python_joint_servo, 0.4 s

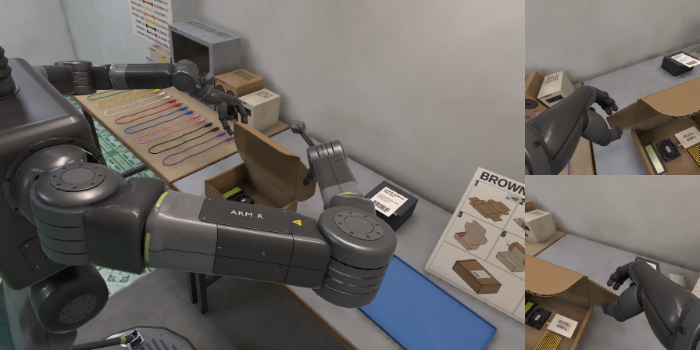R joints 83 50 -96 95 64 -35 68, 572 -161 987, 3 45 -89, 100 -2 2, 31, tips 15 24 124, 24 70 125, 6 70 125, -10 40 66, -21 39 59. L joints 62 46 -66 94 61 -49 54, 575 160 986, 1 -45 -89, -100 2 -2, 31, tips 15 -24 124, 24 -70 125, 6 -70 126, -10 -40 66, -22 -39 60. Torso joints 365. Base. Camera -44 -578 1555, 56 55 -61, 73 -68 6
right.servo_j([1.444, 0.881, -1.677, 1.662, 1.110, -0.619, 1.180])
right.gripper.move(0.031)
right.move_thumb(0.015, 0.024, 0.124)
right.move_index(0.024, 0.070, 0.125)
right.move_middle(0.006, 0.070, 0.125)
right.move_ring(-0.010, 0.040, 0.066)
right.move_little(-0.021, 0.039, 0.059)
left.servo_j([1.085, 0.810, -1.150, 1.633, 1.056, -0.860, 0.938])
left.gripper.move(0.031)
left.move_thumb(0.015, -0.024, 0.124)
left.move_index(0.024, -0.070, 0.125)
left.move_middle(0.006, -0.070, 0.126)
left.move_ring(-0.010, -0.040, 0.066)
left.move_little(-0.022, -0.039, 0.060)
torso.move(0.365)
base.move(0.000, 0.000, 0.000)

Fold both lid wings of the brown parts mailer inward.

right.gripper.move(0.023)
right.move_thumb(0.015, 0.028, 0.124)
right.move_index(0.024, 0.066, 0.125)
right.move_middle(0.007, 0.066, 0.125)
right.move_ring(-0.010, 0.040, 0.065)
left.gripper.move(0.021)
left.move_thumb(0.015, -0.029, 0.124)
left.move_index(0.024, -0.066, 0.125)
left.move_middle(0.006, -0.064, 0.126)
left.move_little(-0.021, -0.039, 0.059)
